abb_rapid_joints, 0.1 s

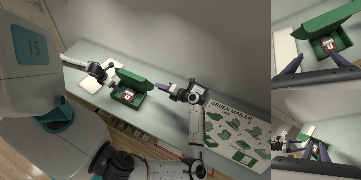R joints 46 53 -37 90 109 -64 8, 557 -177 1018, 30 81 -51, 30 -59 -75, 26. L joints 82 39 -91 117 60 -78 66, 479 107 921, 38 -9 -92, -26 -97 -1, 115. Torso joints 388. Base. Camera 9 -316 1776, 49 27 -83, 50 -87 2
T_ROB_R: MoveAbsJ [45.8,52.7,-37.0,90.4,109.1,-63.9,8.3], vmax, fine, tool0;
T_ROB_R: g_MoveTo 26.1;
T_ROB_L: MoveAbsJ [81.6,38.9,-90.7,116.9,60.4,-78.1,65.6], vmax, fine, tool0;
T_ROB_L: g_MoveTo 115.5;
Set_torso [388.1];
Set_base [0.0,0.0,0.0];

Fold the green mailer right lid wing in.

T_ROB_R: MoveAbsJ [52.3,50.4,-40.4,87.6,101.8,-71.5,-3.7], vmax, fine, tool0;
T_ROB_L: MoveAbsJ [83.1,48.6,-89.2,114.8,71.2,-73.0,40.6], vmax, fine, tool0;
Set_base [0.0,-0.1,0.0];
